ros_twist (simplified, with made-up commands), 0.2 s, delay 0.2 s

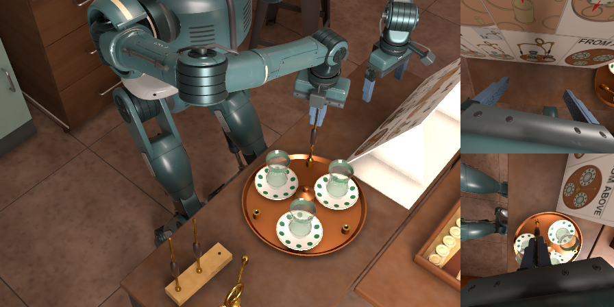R 375 64 170, 0 0 -100, 87 49 0, 5. L 378 302 131, -1 1 -100, 0 -100 -1, 110. Base. Camera 937 -657 1119, -49 41 -77, 64 76 -1

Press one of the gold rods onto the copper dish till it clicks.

right_twist: {linear: {x: 0.000, y: 0.000, z: 0.000}, angular: {x: 0.00, y: 0.00, z: 0.00}}
right_gripper: {position: 0.020}
left_twist: {linear: {x: 0.000, y: 0.000, z: 0.000}, angular: {x: 0.00, y: 0.00, z: 0.00}}
left_gripper: {position: 0.110}
cmd_vel: {linear: {x: 0.000, y: 0.000}, angular: {z: 0.00}}
